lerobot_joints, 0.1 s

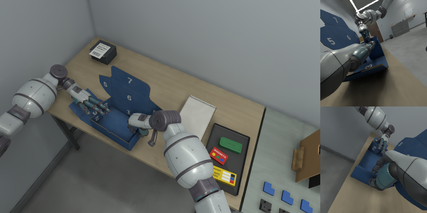R joints 67 34 -71 88 87 -55 -42, 666 -2 68, 0 5 -100, 12 99 5, 3, tips 24 41 152, 28 73 153, 9 56 79. L joints 46 26 -11 51 90 -100 -91, 672 291 -4, -15 -44 -88, -6 90 -44, 35, tips 73 -128 92, 37 -177 120, 7 -189 126. Torso joints 544. Base. Camera 284 -232 987, 52 18 -84, 45 -89 8
{"right_j1.pos": 67.1, "right_j2.pos": 33.6, "right_j3.pos": -71.3, "right_j4.pos": 88.1, "right_j5.pos": 86.7, "right_j6.pos": -54.8, "right_j7.pos": -41.6, "right_grip.pos": 3, "right_thumb_x.pos": 23.6, "right_thumb_y.pos": 40.9, "right_thumb_z.pos": 151.9, "right_index_x.pos": 27.7, "right_index_y.pos": 73.2, "right_index_z.pos": 153.4, "right_middle_x.pos": 8.8, "right_middle_y.pos": 55.8, "right_middle_z.pos": 78.8, "left_j1.pos": 46.1, "left_j2.pos": 25.7, "left_j3.pos": -10.7, "left_j4.pos": 50.5, "left_j5.pos": 89.5, "left_j6.pos": -99.7, "left_j7.pos": -91.3, "left_grip.pos": 29, "left_thumb_x.pos": 72.7, "left_thumb_y.pos": -128.0, "left_thumb_z.pos": 91.8, "left_index_x.pos": 37.4, "left_index_y.pos": -177.0, "left_index_z.pos": 119.8, "left_middle_x.pos": 6.6, "left_middle_y.pos": -189.1, "left_middle_z.pos": 126.2, "t1.pos": 544.2, "forward.pos": 0.0, "left.pos": 0.0, "turn_left.pos": 0.0}

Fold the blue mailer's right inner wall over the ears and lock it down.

{"right_j1.pos": 66.6, "right_j2.pos": 32.9, "right_j3.pos": -71.5, "right_j4.pos": 86.7, "right_j5.pos": 86.8, "right_j6.pos": -54.5, "right_j7.pos": -42.9, "right_grip.pos": 0, "right_thumb_x.pos": 24.7, "right_thumb_y.pos": 69.4, "right_thumb_z.pos": 140.9, "right_index_x.pos": 28.8, "right_index_y.pos": 47.6, "right_index_z.pos": 141.9, "right_middle_x.pos": 8.8, "right_middle_y.pos": 55.5, "right_middle_z.pos": 79.2, "left_j1.pos": 46.4, "left_j2.pos": 25.9, "left_j3.pos": -11.5, "left_j4.pos": 50.8, "left_j5.pos": 88.4, "left_j6.pos": -99.3, "left_j7.pos": -91.3, "left_grip.pos": 16, "left_thumb_x.pos": 71.8, "left_thumb_y.pos": -127.7, "left_thumb_z.pos": 91.7, "left_index_x.pos": 37.5, "left_index_y.pos": -171.0, "left_index_z.pos": 125.9, "left_middle_x.pos": 6.5, "left_middle_y.pos": -186.4, "left_middle_z.pos": 128.9, "t1.pos": 542.2, "forward.pos": -0.1, "left.pos": 0.1, "turn_left.pos": 0.0}
